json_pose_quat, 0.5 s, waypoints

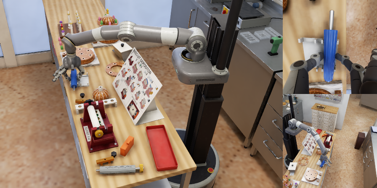R 777 -202 40, 0 1 -100, 100 3 0, 34, tips 0 -31 177, 30 125 157, 0 27 179, -30 124 158. Base. Camera 625 1538 1333, -14 -76 -64, -99 13 5
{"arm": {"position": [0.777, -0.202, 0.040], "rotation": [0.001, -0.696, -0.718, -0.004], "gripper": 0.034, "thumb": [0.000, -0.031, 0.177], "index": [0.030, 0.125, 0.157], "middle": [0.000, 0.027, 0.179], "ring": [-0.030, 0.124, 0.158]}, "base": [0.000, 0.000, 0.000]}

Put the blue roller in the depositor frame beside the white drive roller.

{"arm": {"position": [0.777, -0.202, 0.048], "gripper": 0.017, "thumb": [0.000, -0.010, 0.169], "index": [0.030, 0.112, 0.167], "middle": [0.000, -0.004, 0.166], "ring": [-0.030, 0.111, 0.168]}}
